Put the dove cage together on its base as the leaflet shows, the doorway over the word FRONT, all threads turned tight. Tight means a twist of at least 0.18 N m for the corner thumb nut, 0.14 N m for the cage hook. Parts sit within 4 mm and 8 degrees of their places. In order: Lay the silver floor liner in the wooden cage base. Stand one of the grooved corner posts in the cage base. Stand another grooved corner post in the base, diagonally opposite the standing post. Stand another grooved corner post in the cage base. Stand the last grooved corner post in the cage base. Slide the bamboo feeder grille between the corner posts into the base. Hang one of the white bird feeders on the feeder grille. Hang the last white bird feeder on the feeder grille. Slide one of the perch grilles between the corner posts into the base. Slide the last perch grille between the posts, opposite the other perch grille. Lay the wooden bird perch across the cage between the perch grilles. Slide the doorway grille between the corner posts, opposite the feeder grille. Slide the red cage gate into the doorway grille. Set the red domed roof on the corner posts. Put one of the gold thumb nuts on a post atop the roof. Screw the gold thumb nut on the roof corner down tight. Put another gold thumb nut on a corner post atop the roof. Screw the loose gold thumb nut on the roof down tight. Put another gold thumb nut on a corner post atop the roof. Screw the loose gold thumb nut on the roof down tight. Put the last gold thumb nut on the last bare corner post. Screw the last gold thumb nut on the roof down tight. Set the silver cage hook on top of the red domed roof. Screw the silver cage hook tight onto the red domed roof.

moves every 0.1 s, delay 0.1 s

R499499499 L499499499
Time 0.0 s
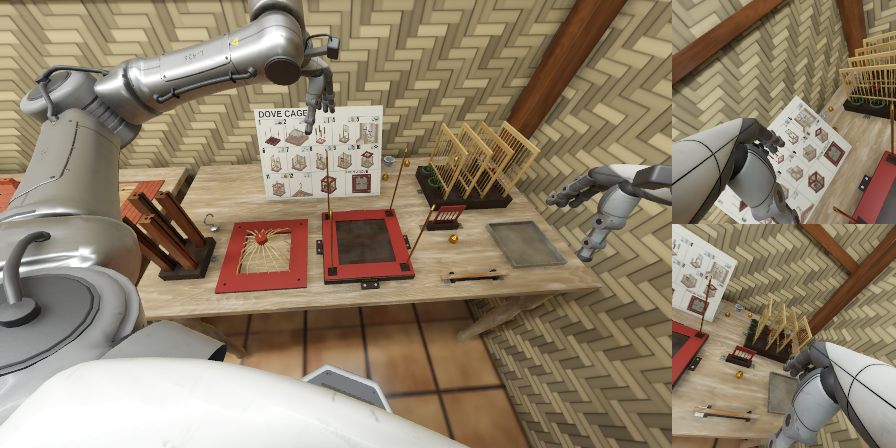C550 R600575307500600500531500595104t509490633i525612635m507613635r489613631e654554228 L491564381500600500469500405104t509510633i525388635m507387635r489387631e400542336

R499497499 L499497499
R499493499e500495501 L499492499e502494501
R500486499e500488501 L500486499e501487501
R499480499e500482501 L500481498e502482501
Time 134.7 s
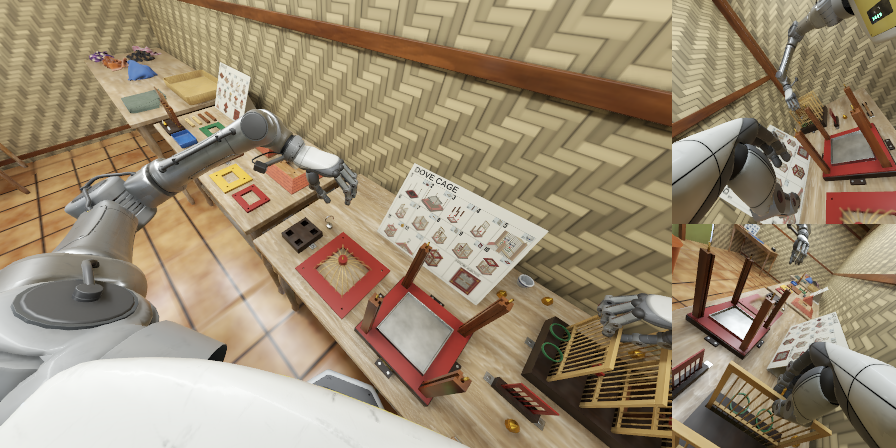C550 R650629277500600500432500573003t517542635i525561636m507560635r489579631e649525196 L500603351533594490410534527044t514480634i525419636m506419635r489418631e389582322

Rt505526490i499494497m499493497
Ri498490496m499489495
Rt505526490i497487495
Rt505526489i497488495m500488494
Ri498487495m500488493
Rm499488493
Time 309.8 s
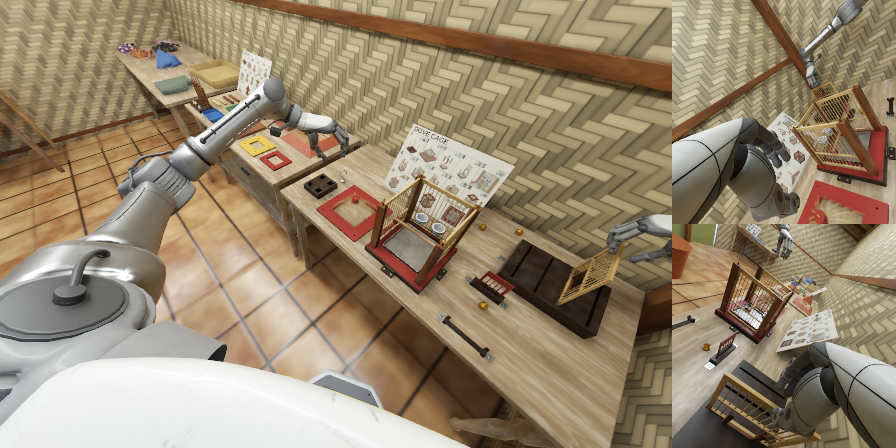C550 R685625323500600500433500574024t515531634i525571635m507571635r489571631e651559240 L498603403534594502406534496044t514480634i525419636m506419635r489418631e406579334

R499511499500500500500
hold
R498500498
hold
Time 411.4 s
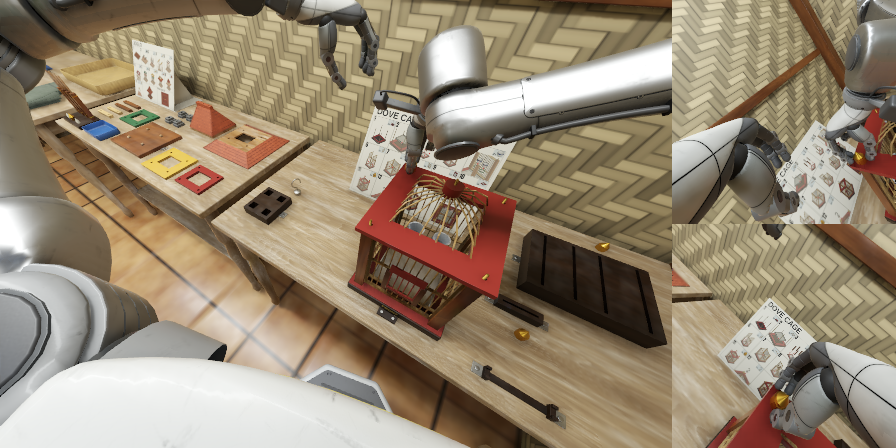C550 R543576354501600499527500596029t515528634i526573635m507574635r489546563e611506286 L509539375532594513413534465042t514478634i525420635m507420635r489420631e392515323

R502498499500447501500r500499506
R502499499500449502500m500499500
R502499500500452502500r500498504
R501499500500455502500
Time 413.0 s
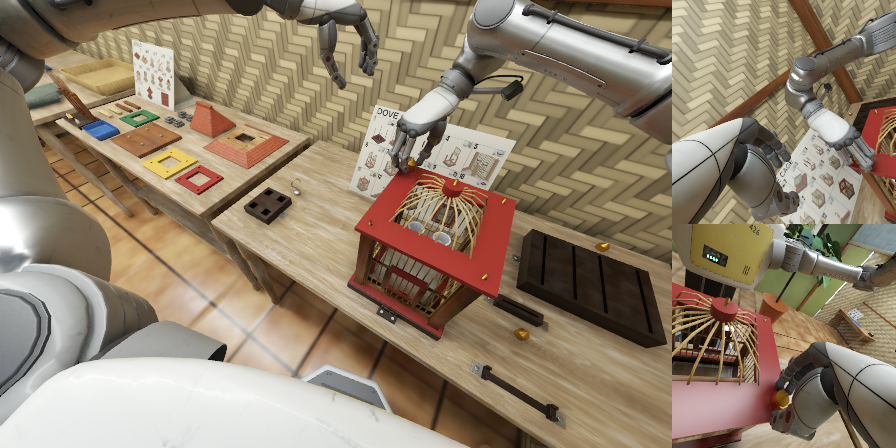C550 R543578354499600500408500461030t515527634i526574636m507574635r489543571e612532295 L509539375532594513413534465042t514478634i525420635m507420635r489420631e392515323

Rt500502500i500497500m500498500
R500499498500501500500t501505500i500494500m500495500
R501499498500502500500t501509500m500495500
R501499499500504500500t501504500i500494500m500495500
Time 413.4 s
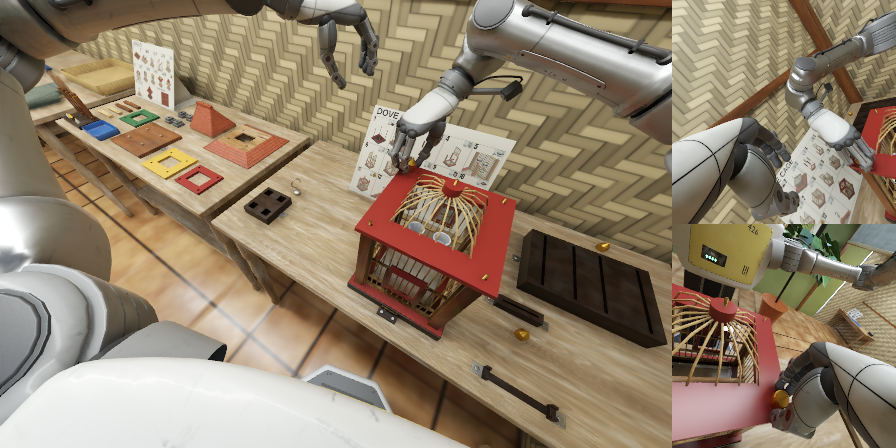C550 R543578354500600500408500462023t515530634i526569636m507570635r489543571e612532294 L509539375532594513413534465042t514478634i525420635m507420635r489420631e392515323

R501499499500507500500t500499500i500495500m500495500
R500499498500514500500t501507498i499496499m500497499e509493492
R501500498500522500500t502520494i498492497m499493496r500501497
R502499498501536500500t503530489i497488495m499488494r500500497
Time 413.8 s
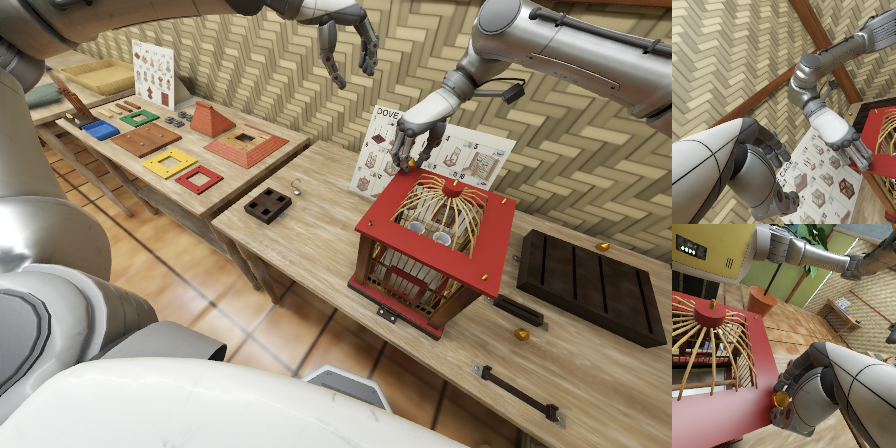C550 R543578354500600499403500477019t515531634i526566636m507567636r489543571e615531292 L509539375532594513413534465042t514478634i525420635m507420635r489420631e392515323

R502499498501547500500t503529489i498487495r500500497
R501499498501551500500t503528490i498486495m500488495r500500497e519467471
R500499498501550500500t503527490r500500497e507454474
R500498498501546501500t502526490r500500497
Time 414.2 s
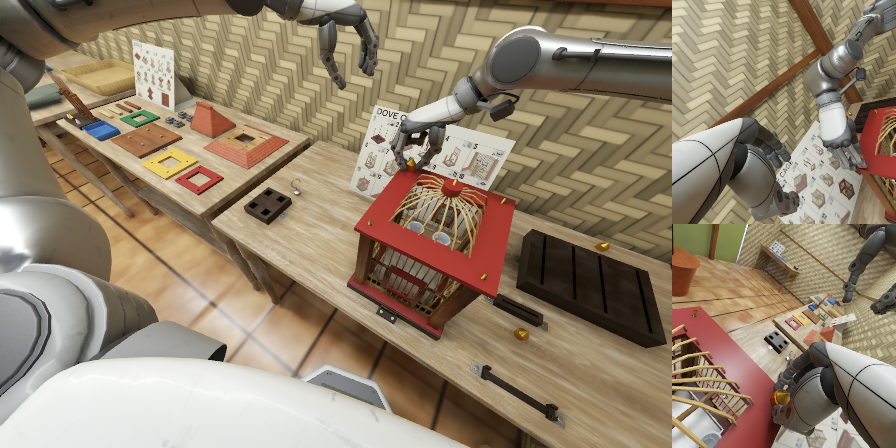C550 R543578354501600499411501545016t516535634i527566635m507567635r489544567e624521281 L509539375532594513413534465042t514478634i525420635m507420635r489420631e392515324

R499498497501543501500t502525490r500501497
R499499497501544500500t502524491i497488495m499489495r500501497e496491499
R499499497501546500500t502522492i497488496m499490496r500501497
R498498498501550500500t502521493
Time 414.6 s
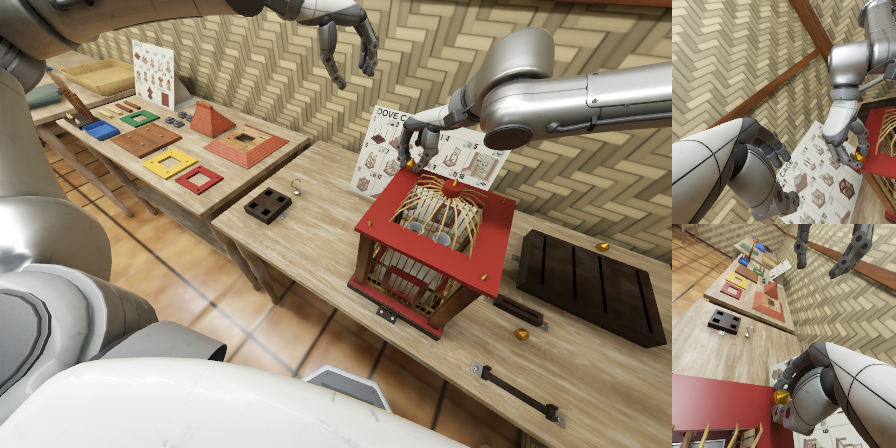C550 R543578354500600499458501591016t516535634i527566635m506567635r489544563e623508276 L509540375531594513413534465042t514478634i525420635m507420635r489420631e392515323

R498498499501553499500t502521493r500501498
R498498499501553499500t501521493e460486526
R498498499501552499500t501521493i497488496r500502499
R499498499500546499500t501521493m501491496
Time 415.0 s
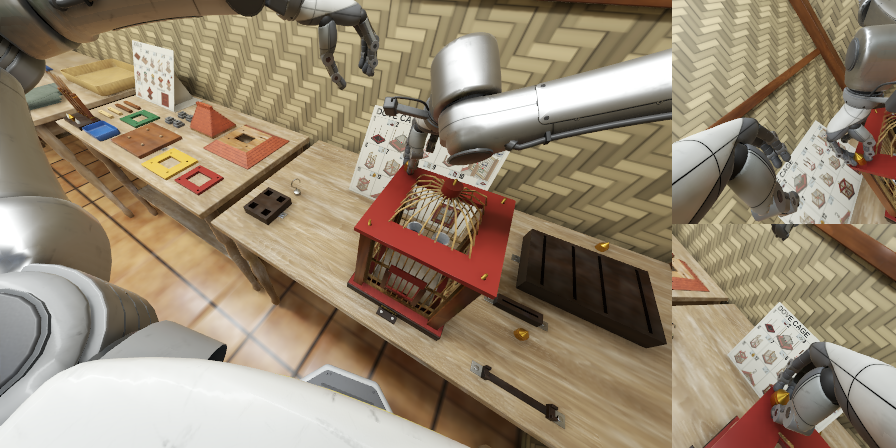C550 R543578354499600500534501594016t516535634i527566635m506567635r489546561e613505284 L509539375531594513413534465042t514478634i525420635m507420635r489420631e392515323

R499498500500537498500t501520493e462492519
R499498499500521498500t501520493
Rt501520493i497489496
Rt501520493
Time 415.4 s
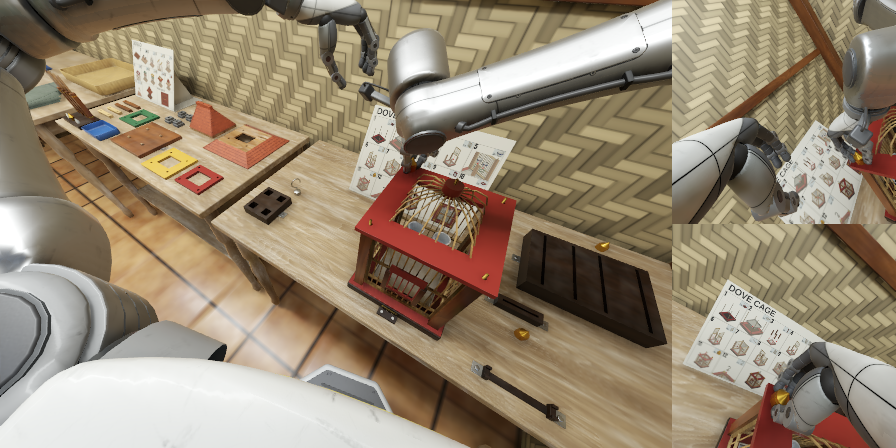C550 R543578354500600500571500570016t516535634i527566635m507567635r489547560e599501290 L509539375532594513413534465042t514478634i525420635m507420635r489420631e392515323

Rt501520493
Rt501515495i498491497m500493497
Rt500505499i499497499m500497499
R500498499500498500500t500499500i500501500m500501500
R500498499500496500500
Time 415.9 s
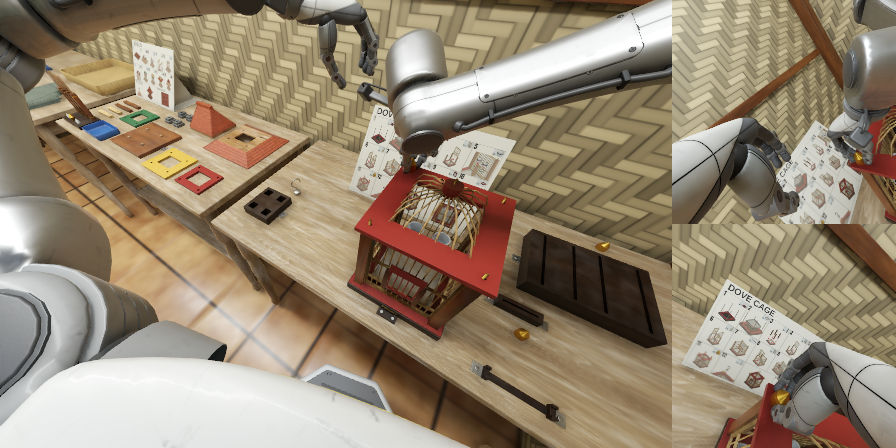C550 R543578354500600500571500570017t516534634i526567636m507568635r489547560e598501291 L509539375532594513413534465042t514478634i525420635m507420635r489420631e392515323

R500498499500493500500t500499500
R500497499500487500500i500501500m500500499
R501496498500480500500t500498500i500503500m500502500
R502495498500466501500t499495500i500505500m500505500r500499503e531507484
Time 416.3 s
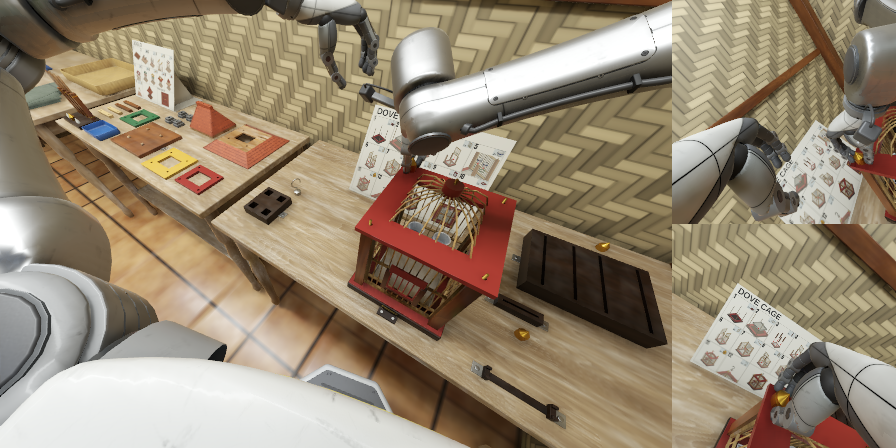C550 R543577354500600500562500578021t516532634i526568636m507570635r489547560e602501289 L509539375532594513413534465042t514478634i525420635m507420635r489420631e392515323

R502496498500453501500r500497506e541512477
R503497498500447501500i499502500m500502500r500497507e542516475
R503499498500447501500i499501500r500498507
R502499499500449501500
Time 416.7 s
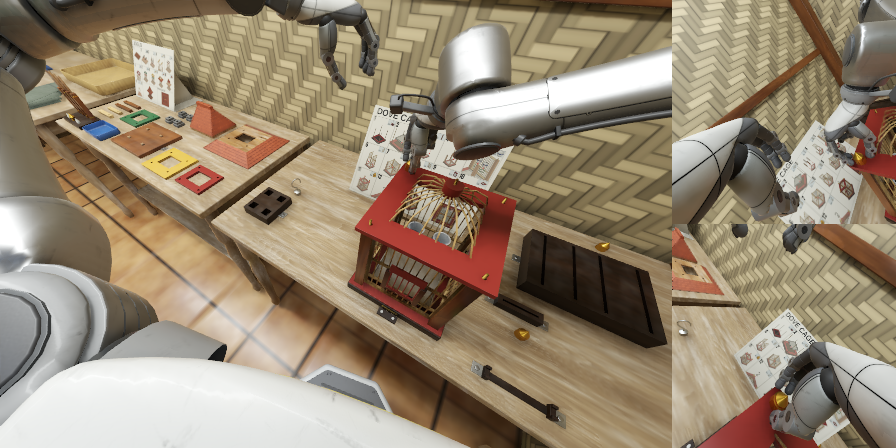C550 R543576354501600499503501600030t515528634i526573636m507575636r489544566e616505281 L509539375532594513413534465042t514478634i525420635m507420635r489420631e392515324

R501499500500452501500r500500503
R501499500500456502500
R502499500500459502500
R501499500500457501500e504534514
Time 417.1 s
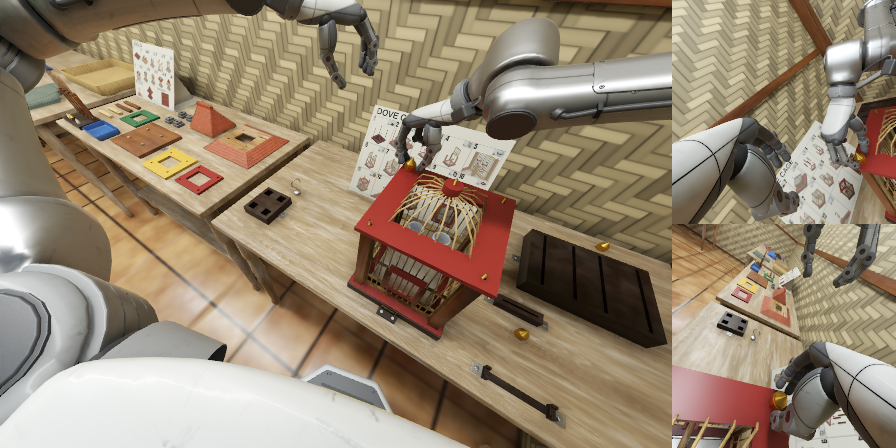C550 R543576354501600499436501577030t515527634i525574636m507574635r489543571e624509276 L509539375532594513413534465042t514478634i525420635m507420635r489420631e392515323

R500499499500454501500
R501501499499450501500
R500502499499448500500
R498503498499452500500
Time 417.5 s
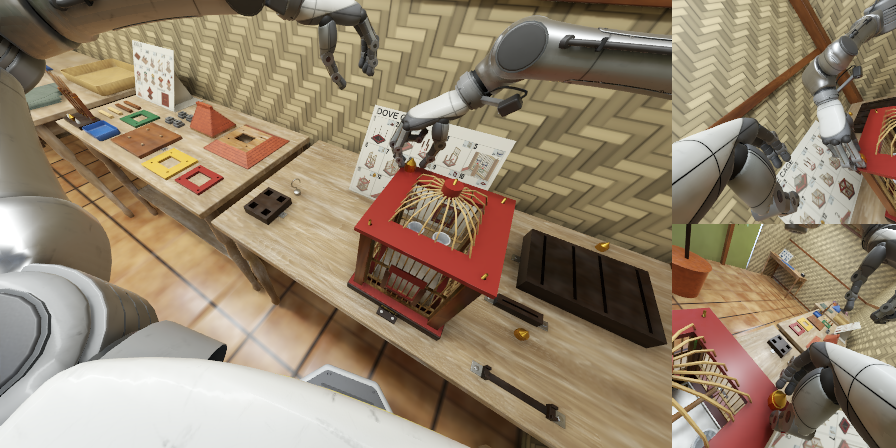C550 R544576354501600501402500519030t515527634i525574636m507574635r489544571e623524283 L509539375531594513413534465042t514478634i525420635m507420635r489420631e392515323

R498503498498460500500e468517528
R499502498498475500500
hold
hold
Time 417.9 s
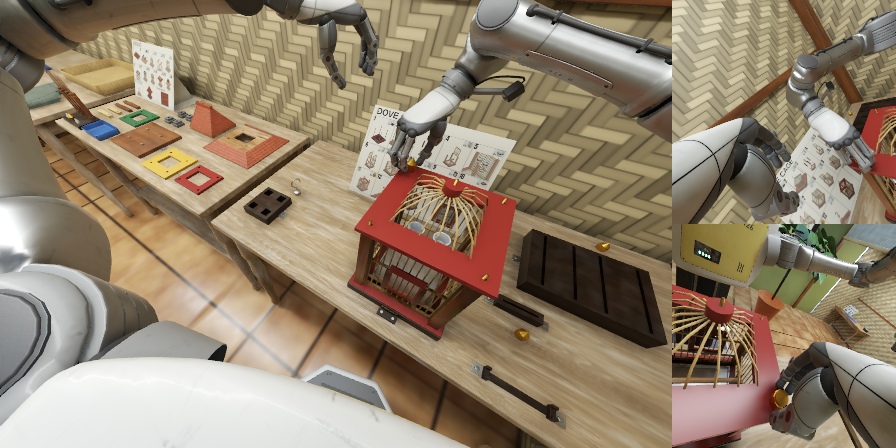C550 R543577354499600501407500463030t515527634i525574636m507574635r489544571e613532294 L509539375532594513413534465042t514478634i525420635m507420635r489420631e392515323

hold
Rt500501500i500498500m500499500
R500500499500502500500t501505500i500495500m500495500
R500500498500504500500i500494500m500495500
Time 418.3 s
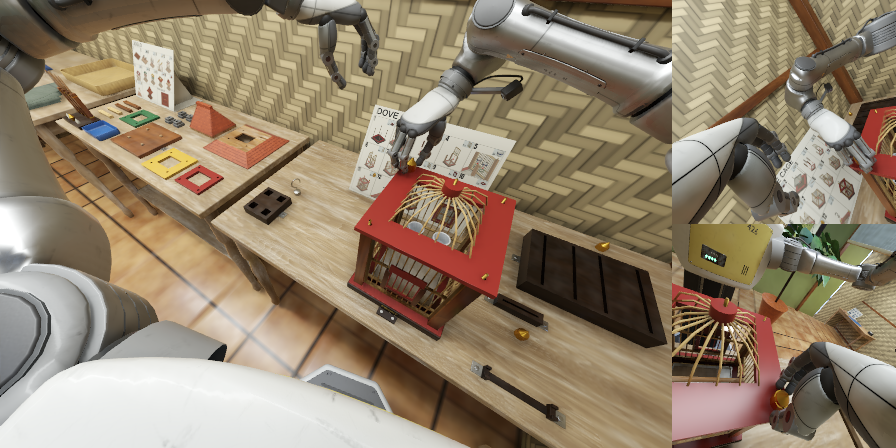C550 R543577354500600500408500461030t515527634i525573636m507574635r489544571e612532294 L509539375532594513413534465042t514478634i525420635m507420635r489420631e392515323

R501499498500507500500t501505500i500494500m500495500
R501499498500513500500t500499500i500494500m500495500
R501499498500520500500t500501500i500498500m500499500
R501499498501534500500t501513497i499493498m500495498r500500499e523486478
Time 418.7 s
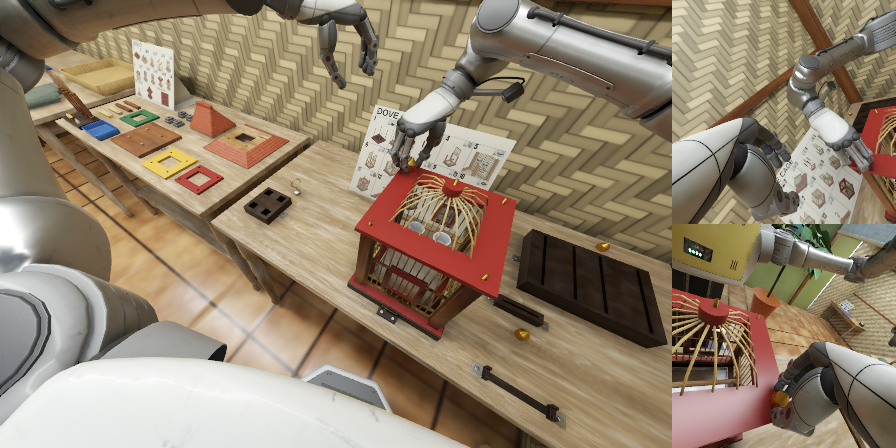C550 R543578354500600499404500473020t515531635i526567636m507568636r489544571e615531292 L509539375532594513413534465042t514478634i525420635m507420635r489420631e392515323

R502499498501547500500t503526491i498490495m500491495r500500497
R502499497501550501500t503530489i497486495m499487494
R501499498501548501500t502525490i497487495m499488494r500500497e511464475
R500498498501545501500t502525491i497486495r500500497
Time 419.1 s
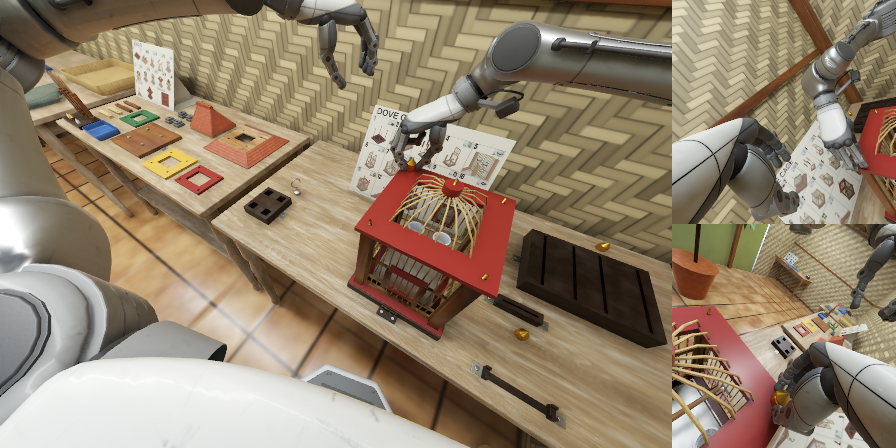C550 R544578354501600499409501542016t516535634i526567635m506567635r489544568e625518279 L509539375532594513413534465042t514478634i525420635m507420635r489420631e392515323

R499498498501543500500t502524491r500500497e500478489
R499498497501545500500t502524491m500489495r500501497
R499498497501548500500t502523491i498486495r500501497
R499498498501551500500t502522491m500490495r500501497
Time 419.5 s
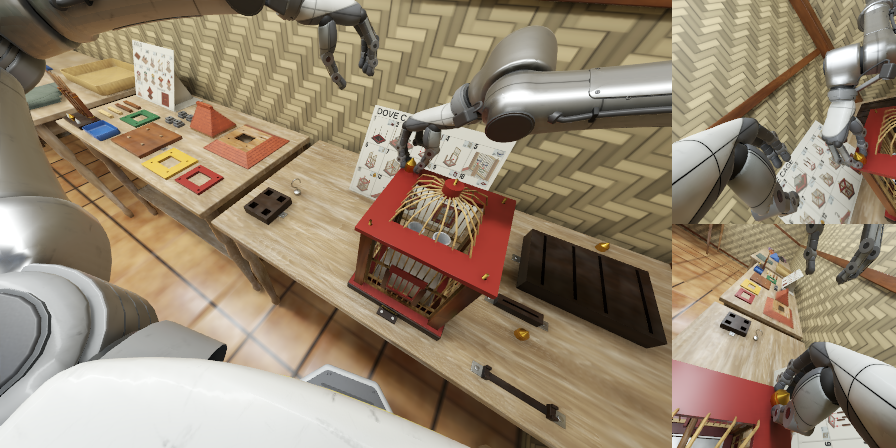C550 R544578354500600499448501585016t516534634i525567635m506567635r489544565e625511276 L509539375532594513413534465042t514478634i525420635m507420635r489420631e392515323

R499498498501552500500t501522492r500501497
R498498499501553499500t501522492
R498498499501553499500t501523492r500501499
R498498499500547499500t501523491m501490496r500501499e457488525
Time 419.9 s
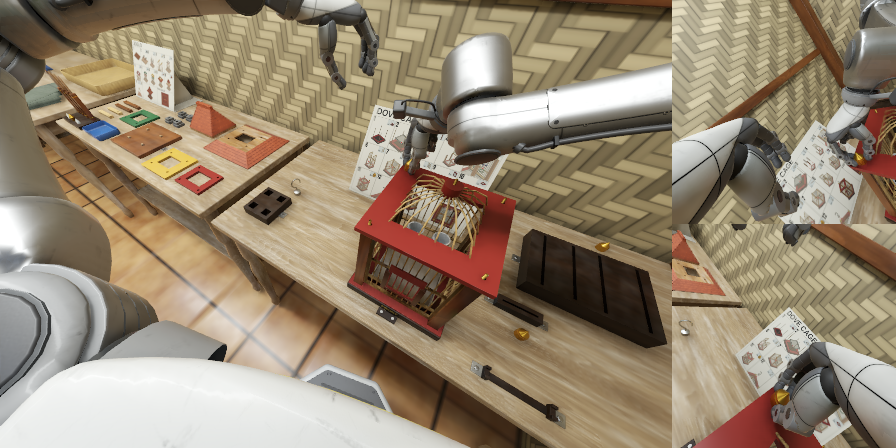C550 R543578354499600499523501597016t516534634i526566635m506566634r489545561e615509284 L509539375531594513413534465042t514478634i525420635m507420635r489420631e392515323

R499497499500538499500t501523491
R499497499500522498500t501523491
R499497499500508499500t501523492
Rt501523492
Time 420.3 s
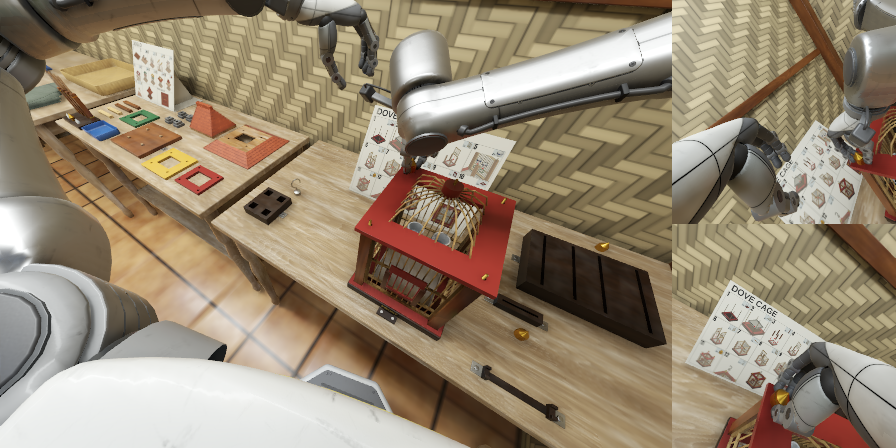C550 R543578354500600500570500571016t516534633i526566635m506566635r489546560e601505292 L509540375532594513413534465042t514478634i525420635m507420635r489420631e392515323

Rt501523492
Rt501518494i497489496m500492497
Rt500507498i499496499m500497499
R499498499500498500500t500499500i500501500m500501500
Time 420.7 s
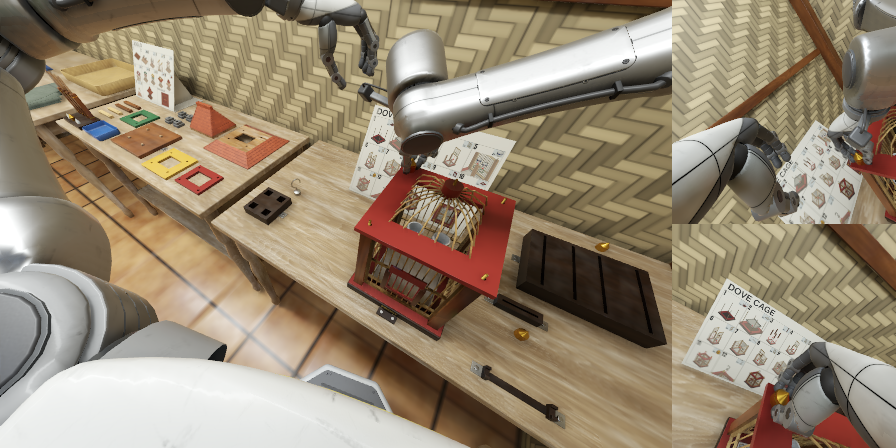C550 R543578354500600500571500570016t516534634i526567635m507567635r489546560e600505292 L509539375532594513413534465042t514478634i525420635m507420635r489420631e392515323

R499498499500496500500
R500498499500494500500t500499500
R500497499500488500500t500499500i500501500m500500499
R500495499501480500500t500498500i500502500m500502500
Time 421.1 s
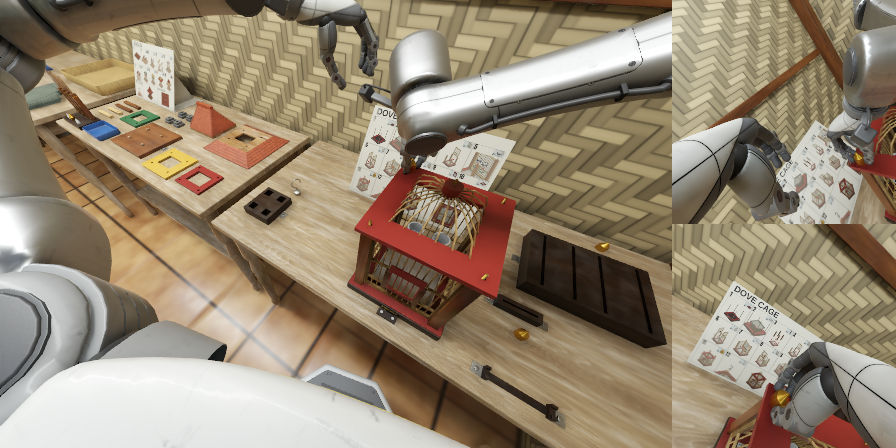C550 R543578354500600500566500576020t516532634i527569636m506569635r489546560e602505291 L509540375532594513413534465042t514478634i525420635m507420635r489420631e392515323

R501495498500467500500t499495500i500505500m500504500r500499503e530506483
R502495498500454501500t499496500i499504500m500505500r500498506e538510477
R503497498500448501500m500503500r500497507e542515474
R503498498500447501500r500499507
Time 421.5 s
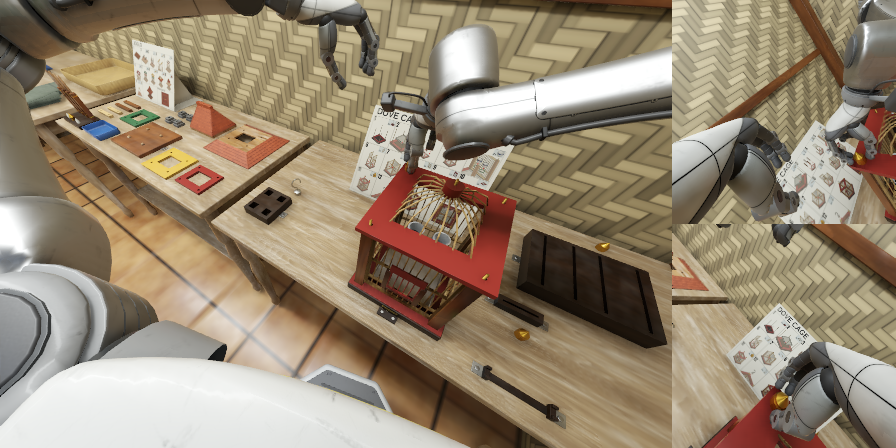C550 R543576354501600499516500599029t515528634i526573636m506574635r489545565e613507285 L509539375532594513413534465042t514478634i525420635m507420635r489420631e392515323

R502499499500448501500
R501499500500451502500r500500503
R501499499500454502500
R502498500500457501500
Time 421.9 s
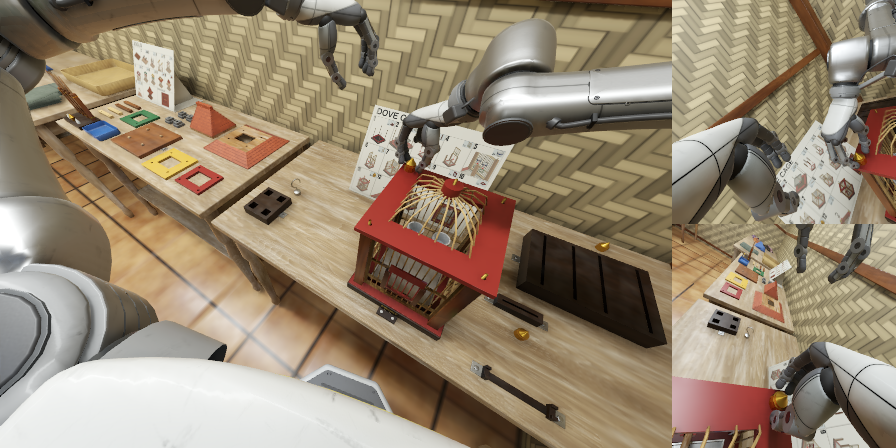C550 R543576354501600499443501582030t515528634i526573636m506574635r489544570e624512277 L509539375532594513413534465042t514478634i525420635m507420635r489420631e392515323

R501499500500456501500
R500500499500454501500
R500500499499451501500
R500501499498448501500e474531534
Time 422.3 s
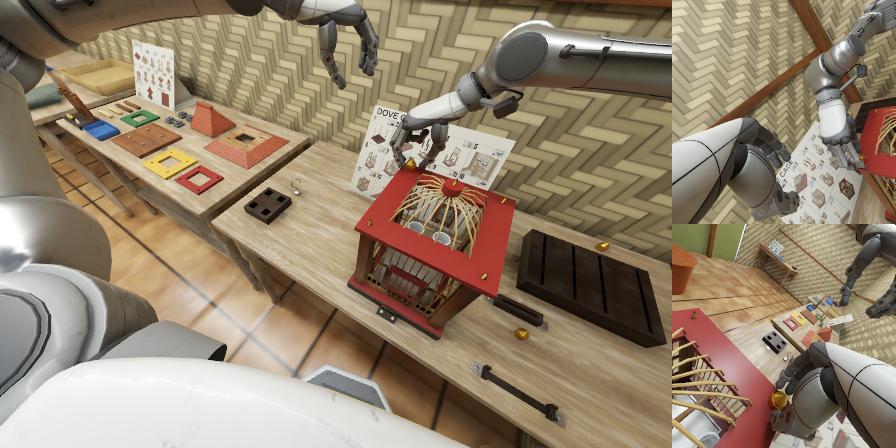C550 R544576354501600501404501528030t515528634i526573636m506574635r489543571e625521280 L509539375531594513413534465042t514478634i525420635m507420635r489420631e392515324

R499503499498452501500
R498504499499461500500
R499502498499476500500
R500500497499490500500
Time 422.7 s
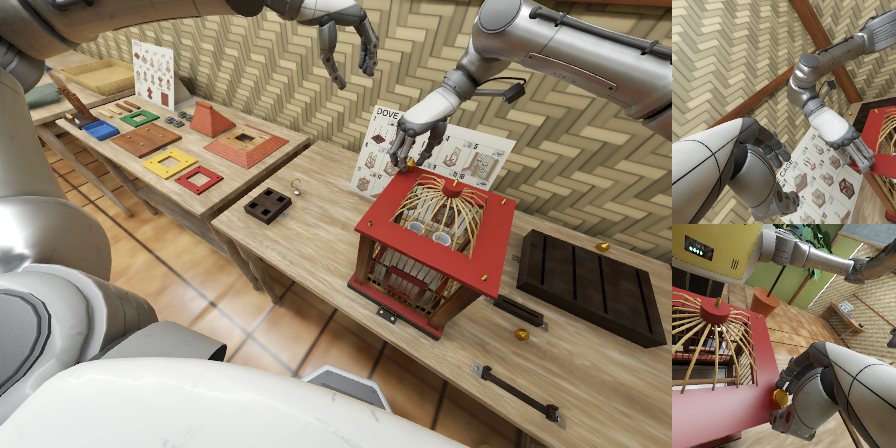C550 R543578354499600501406500465030t515528634i526573636m506574635r489543571e614531292 L509540375531594513413534465042t514478634i525420635m507420635r489420631e392515323

hold
hold
R500500499500501499500i500498500
R500500499500503499500t501503500i500495500m500496500
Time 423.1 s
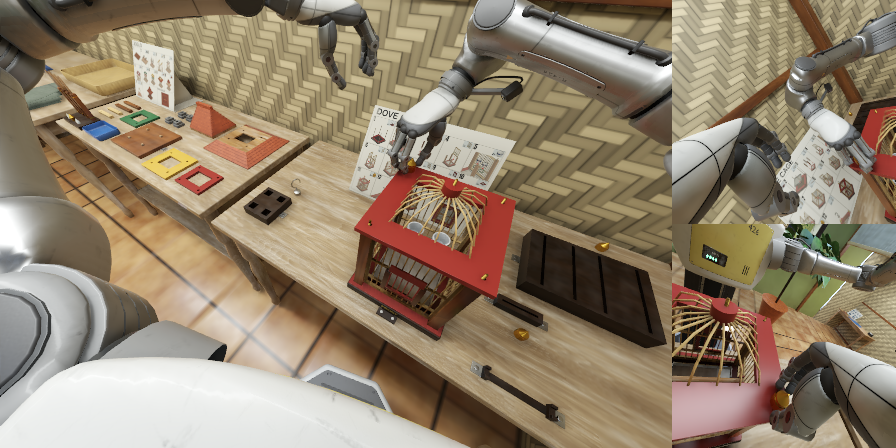C550 R543578354499600500408500461030t515528634i526573636m506574635r489543571e612533294 L509539375532594513413534465042t514478634i525420635m507420635r489420631e392515323

R501499498500504500500t501507500i500494499m500492500
R501499498500505500500t501509501i500494500m500490500
R501499498500507500500t500503500i500495500m500495500e503497497
R501499498500507500500t500504498i499498499m500499499
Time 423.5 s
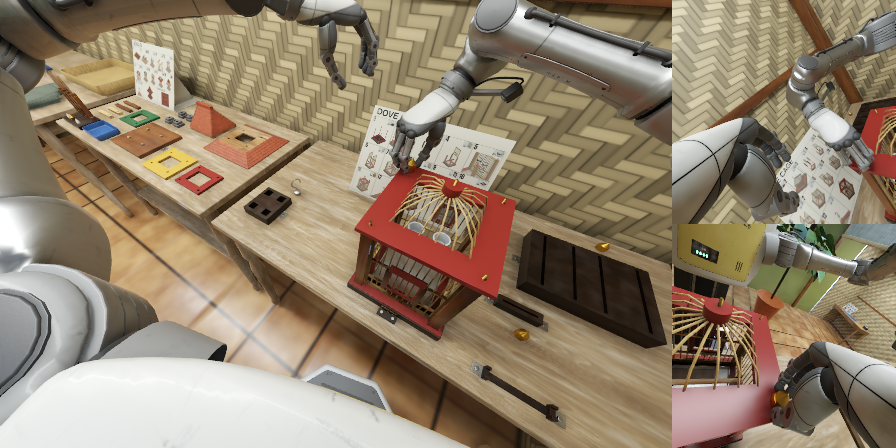C550 R543578354500600500405500467019t515532635i526568636m506567636r489543571e613532294 L509539375532594513413534465042t514478634i525420635m507420635r489420631e392515323

R501499498500507500500t501516494i498493497m500493496r500500498
R501499499500507501500t503526490i498489495m500488494r500500497
R501499498500507501500t502525491r500500497
R500498498501510500500t502525491i498487496m499488495r500500497
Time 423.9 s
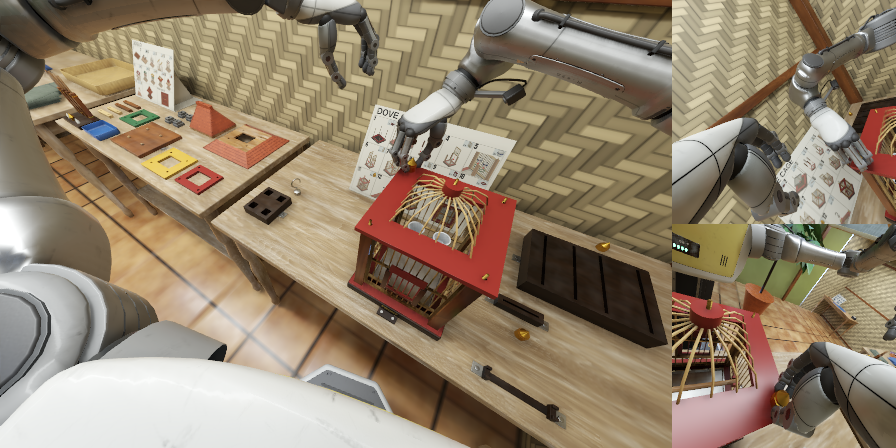C550 R543578354500600499402500478017t516534633i526567635m507567635r489543568e615530291 L509539375532594513413534465042t514478634i525420635m507420635r489420631e392515323

R500498498501527500500t502527490m499487494r500500497e516489485
R501498498501544500500t503529489i498486495m499487494r500500497
R501498497501550500500t503530488i498485494r500501497e520469471
R501499498501549500500t503529489i498485495r500501497e508457474
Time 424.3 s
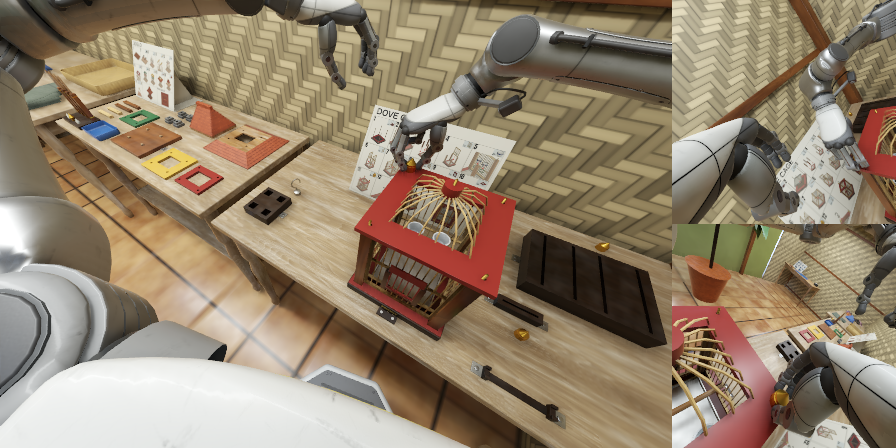C550 R543578354501600500403501525016t516534634i526567635m506566634r489544565e622525284 L509539375532594513413534465042t514478634i525420635m507420635r489420631e392515323

R500499498501546501500t502528489i497486495r500501497
R500498497501544501500t502527489m500488495r500501498
R499499497501544500500t502526490i497487495m500489495r500501498e497490498
R499499497501546500500t502524491r500502499
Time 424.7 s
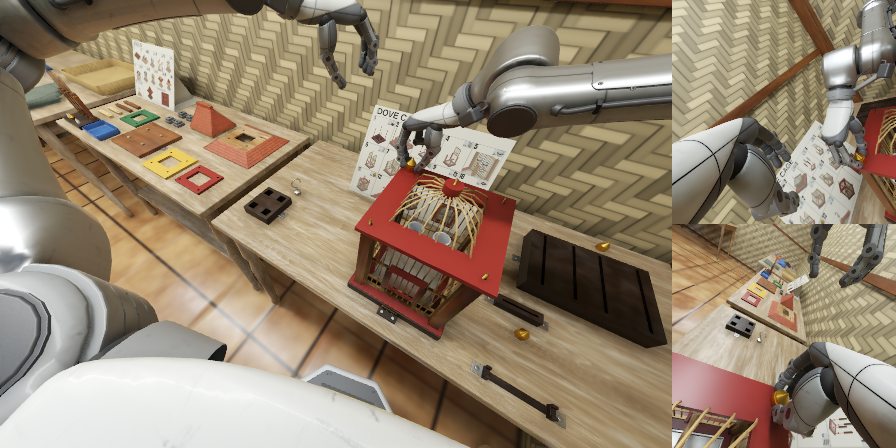C550 R544578354500600499442501581016t516534634i525567635m506566635r489545561e624509276 L509539375532594513413534465042t514478634i525420635m507420635r489420631e392515323

R499499498501549500500t502524491
R498499498501552500500t502523491e472491522
R498498499501553499500t502524491
R498498499500553499500t502524491
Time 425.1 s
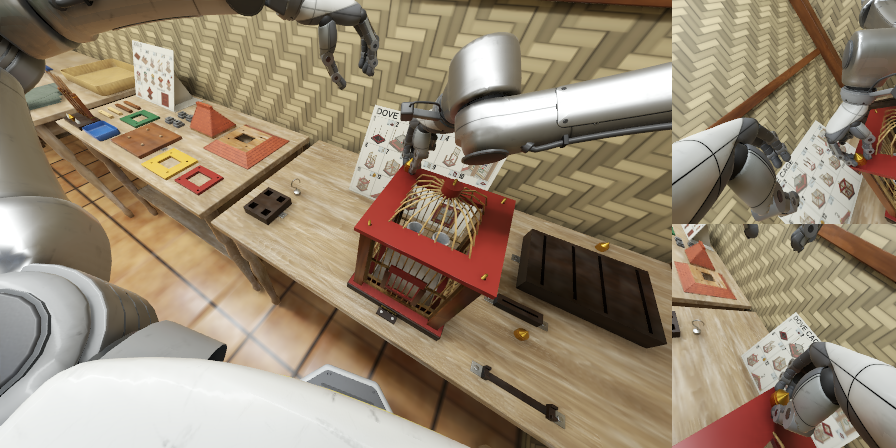C550 R543578354499600500513500599016t516534634i525568635m507566635r489547560e617507281 L509539375531594513413534465042t514478634i525420635m507420635r489420631e392515323

R498498499500547499500t502525490e456488524
R499498499500538498500t501525490
R499498499500522498500t501525490
Rt501525490
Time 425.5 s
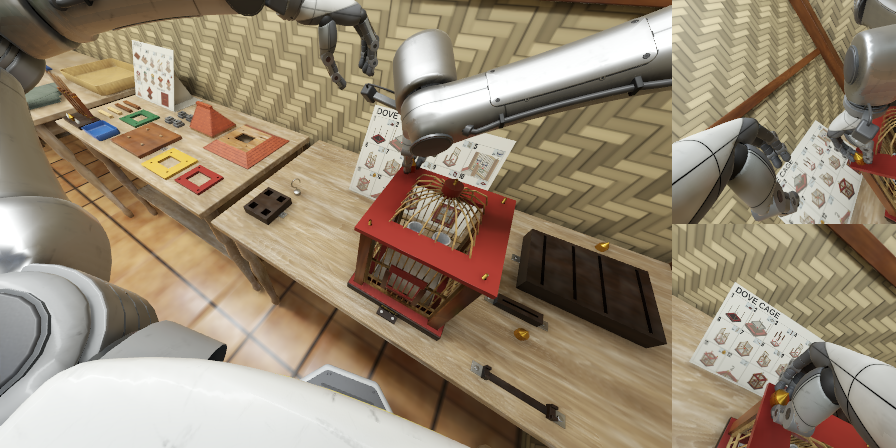C550 R543578354499600500569500572016t516534633i525568635m506566635r489547560e601502290 L509539375532594513413534465042t514478634i525420635m507420635r489420631e392515323

R500498499500501499500t501525490
Rt501525490
Rt501525490
Rt501526490
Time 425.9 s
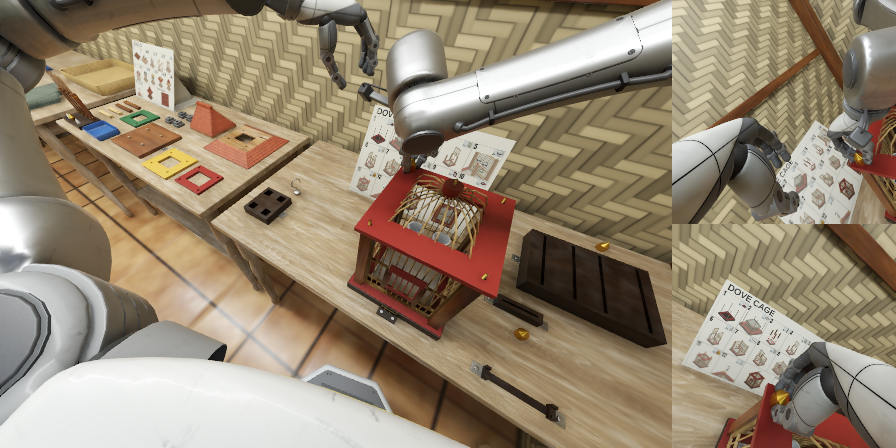C550 R543578354500600500571500570016t516534633i525568635m506566635r489547560e599502291 L509539375531594513413534465042t514478634i525420635m507420635r489420631e392515323

Rt500515496i499492498m500493498
R499498499500499500500t500501500i500499500m500499500
R499498499500497500500t500499500i500501500m500501500
R500499499500495500500
R500498499500491500500t500500499i500500499m500500499
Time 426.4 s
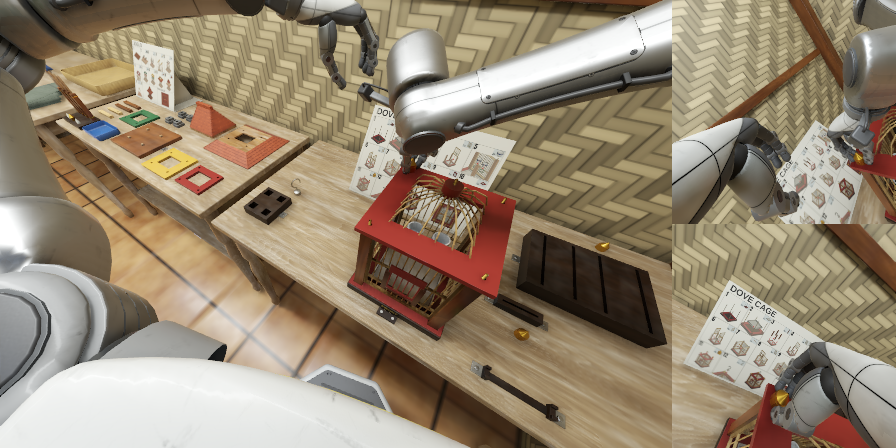C550 R543578354500600500569500572020t516532634i525569635m506568635r489547560e599502291 L509539375532594513413534465042t514478634i525420635m507420635r489420631e392515323

R500497499500485500500t500500499i500501500m500501500
R501495498500474500500t499496500i500504500m500503500e523504488
R502495498500460501500m500503499e536508480
R502496498500450501500i500502500m500503499e542514476
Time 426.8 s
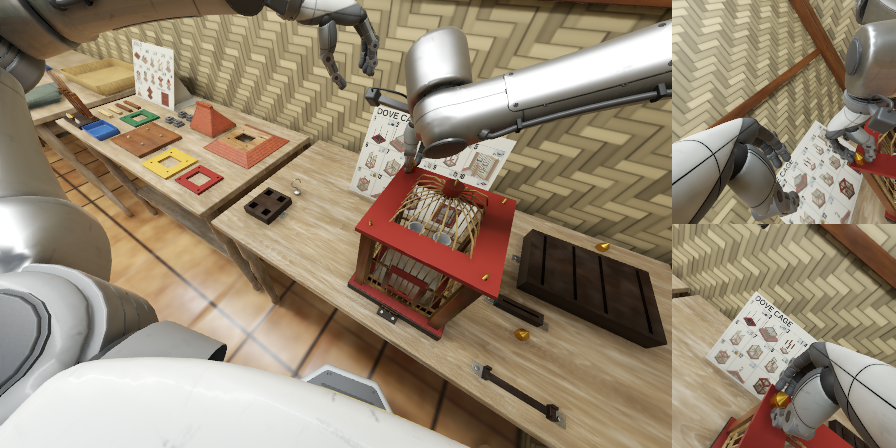C550 R543577354501600500543500590025t515530633i525572635m506571635r489547560e606503287 L509539375532594513413534465042t514478634i525420635m507420635r489420631e392515323

R502498498500446501500t500499500r500499502e540517476
R502499499500447501500r500498505
R502499499500450501500r500497507
R502498499500453502500r500498507
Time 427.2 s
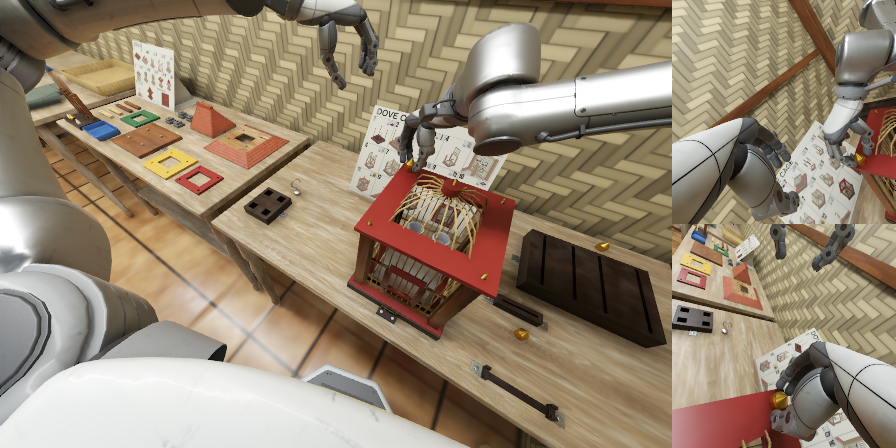C550 R543576354502600499467501594028t515528633i525573635m506573635r489545564e620508278 L509539375532594513413534465042t514478634i525420635m507420635r489420631e392515324

R502498500500456502500t500499501m500500501r500499505
R501499500500458501500r500500503e504525509
R500499500500456501500i500501500r500500502e501540519
R500500499499452501500
